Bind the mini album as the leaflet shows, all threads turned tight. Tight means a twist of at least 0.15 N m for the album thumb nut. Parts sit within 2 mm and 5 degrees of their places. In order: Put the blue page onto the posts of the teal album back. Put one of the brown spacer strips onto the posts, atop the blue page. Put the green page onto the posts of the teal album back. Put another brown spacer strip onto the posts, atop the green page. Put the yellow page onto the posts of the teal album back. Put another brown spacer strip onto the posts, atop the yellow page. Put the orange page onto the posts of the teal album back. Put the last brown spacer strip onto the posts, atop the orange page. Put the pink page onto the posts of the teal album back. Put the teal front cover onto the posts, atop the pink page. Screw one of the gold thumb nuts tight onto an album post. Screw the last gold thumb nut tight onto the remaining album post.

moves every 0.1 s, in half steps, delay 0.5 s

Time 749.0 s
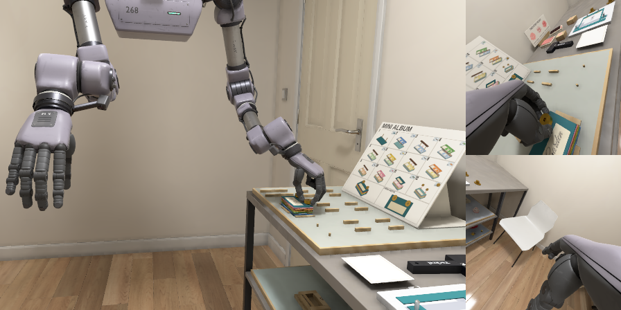C509 R425540396500600500523500403096t515488623i526605624m505606625r484606622l460602603e406491499 L554573514500600501418499557016t514468624i522436625m505438625r488459557l473461552e507489597

L497502500500578500500
L497502500500580503500
L497502500500582503500
L497500500500592503500
L497500500500602503500
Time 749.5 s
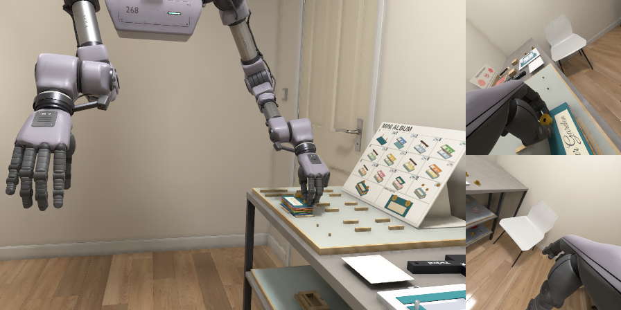C509 R425540396500600500523500403096t515488623i526605624m505606625r484606622l460602603e406491499 L555573514500600500477500597016t514469624i522437625m505439625r488458556l472460551e521482600

L497502500500612503500
L498502499499618502500
L500502500500624500500
L500502500503624500500t502484495i499509498m500505498r500499500
L500502500503620500500
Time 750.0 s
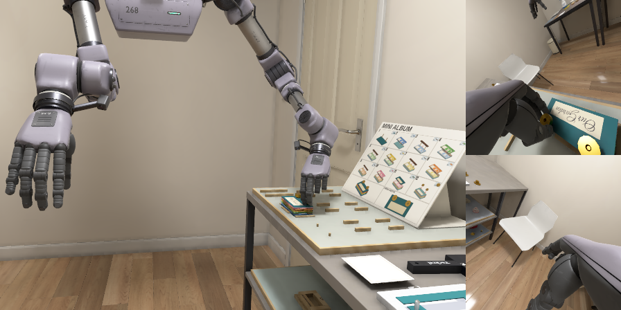C509 R425540396500600500523500403096t515488623i526605624m505606625r484606622l460602603e406491499 L555573514501600500556500583016t515469624i522437625m505439625r488458556l472460551e540477587

L498500499503612500500
L498500499503572500500
L498500499503532500500
hold
L500502500
